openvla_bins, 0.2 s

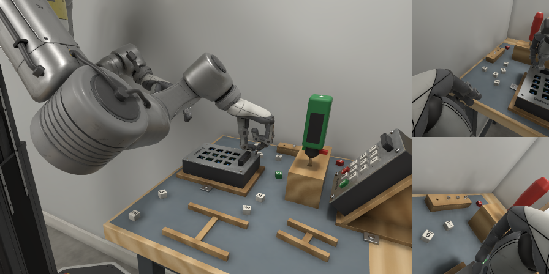R 129 32 705, 10 92 37, 99 -10 0, 0, tips 18 42 122, 19 59 125, 7 47 74, -11 45 66. L -114 -63 845, 14 96 -24, -94 5 -32, 104, tips 9 10 133, 25 -112 135, 6 -113 135, -11 -113 131. Base. Camera 1230, 1 -93 -36

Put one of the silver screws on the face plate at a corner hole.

129 128 129 128 128 128 1 128 128 128 128 128 128 128 128 128 128 128 128 128 128 128 128 128 128 255 128 128 128 128 128 128 128 128 128 128 128 128 128 128 128
